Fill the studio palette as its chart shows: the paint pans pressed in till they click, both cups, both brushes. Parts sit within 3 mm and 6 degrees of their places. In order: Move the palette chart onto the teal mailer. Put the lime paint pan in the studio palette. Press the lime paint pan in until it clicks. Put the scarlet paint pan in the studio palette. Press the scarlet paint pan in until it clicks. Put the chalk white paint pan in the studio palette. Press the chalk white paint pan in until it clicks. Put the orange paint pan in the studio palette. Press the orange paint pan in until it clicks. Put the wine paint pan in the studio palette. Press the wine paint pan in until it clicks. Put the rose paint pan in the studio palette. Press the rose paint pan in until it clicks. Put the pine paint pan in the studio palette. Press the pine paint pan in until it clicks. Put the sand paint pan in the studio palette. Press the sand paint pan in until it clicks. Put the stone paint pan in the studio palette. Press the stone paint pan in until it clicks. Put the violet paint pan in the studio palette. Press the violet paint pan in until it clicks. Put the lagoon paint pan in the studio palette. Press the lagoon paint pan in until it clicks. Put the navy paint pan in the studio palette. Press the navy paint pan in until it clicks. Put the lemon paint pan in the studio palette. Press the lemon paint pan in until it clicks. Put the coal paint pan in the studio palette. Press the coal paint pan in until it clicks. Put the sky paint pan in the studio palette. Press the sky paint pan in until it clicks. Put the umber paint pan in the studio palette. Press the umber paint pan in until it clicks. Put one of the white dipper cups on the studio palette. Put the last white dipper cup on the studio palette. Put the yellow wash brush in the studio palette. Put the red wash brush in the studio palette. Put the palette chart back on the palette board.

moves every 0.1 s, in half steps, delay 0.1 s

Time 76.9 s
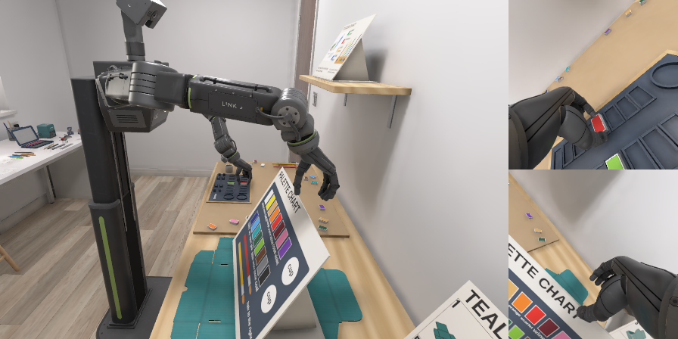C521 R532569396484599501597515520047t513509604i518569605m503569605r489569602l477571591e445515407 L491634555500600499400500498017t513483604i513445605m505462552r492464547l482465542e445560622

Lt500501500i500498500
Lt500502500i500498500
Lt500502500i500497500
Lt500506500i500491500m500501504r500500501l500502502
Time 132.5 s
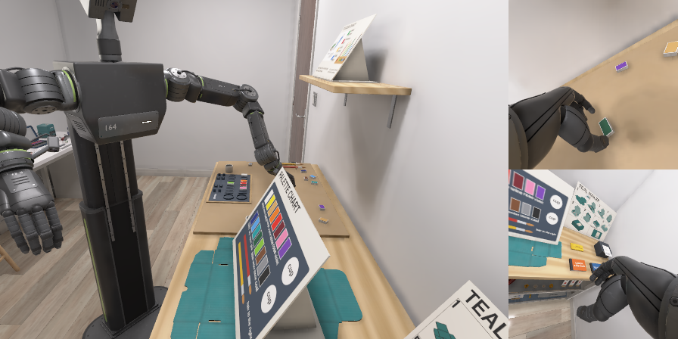C521 R413572352500600500578500437046t513509604i518569605m503569605r489569602l477571592e320521373 L535630518500600500412500453026t512488604i512434605m506464563r492466555l483467550e489539562

Lt500496500i500504500
Li500504500
L498502501t500497500i500504500
Lt500497500i500504500
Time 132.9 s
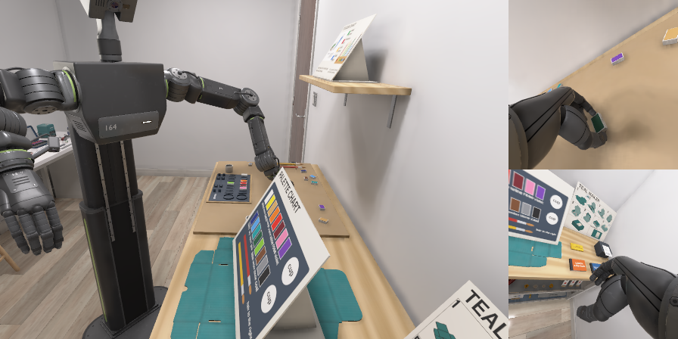C521 R413572352500600500578500437046t513509604i518569605m503569605r489569602l477571592e320521373 L535635518500600500412500453018t512483604i513439605m506464563r492466555l483467550e490542560

Lt500496500i500504500
Lt501500500i500501500
Lt501495499i501505499m500500499l500500499
L498488499t501490498i502510498m500500497r500500497l500500498
L493474504500502500500t501487497i502512497
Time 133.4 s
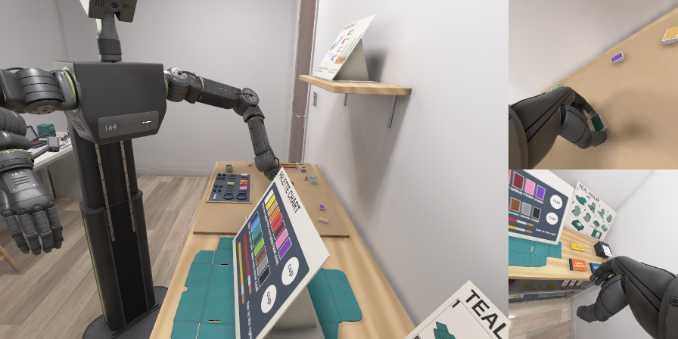C521 R413572352500600500578500437046t513509604i518569605m503569605r489569602l477571592e320521373 L535635518500600500412500453016t513481604i513441605m506464563r492466555l483467550e490542560

L472448519500510500500m500500497l500500498
L445430541501518498500t501487497i501513497m500500497r500500498l500500498
L414430564501524498500r500500498
L391442581500528500500m500500497r499500498l500500498
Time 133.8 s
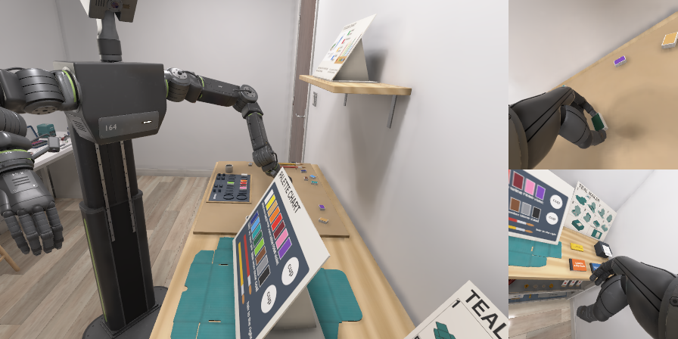C521 R414572352500600500578500437046t513509604i518569605m503569605r489569602l477571592e320521373 L532629520500600500410500457014t513480604i513442605m506464559r492466552l482467547e488538565

L376460591500528500500
L369472595499528502500m500500497r500500498l500499498e419424580
L364484598499528502500
L362494598499528502500
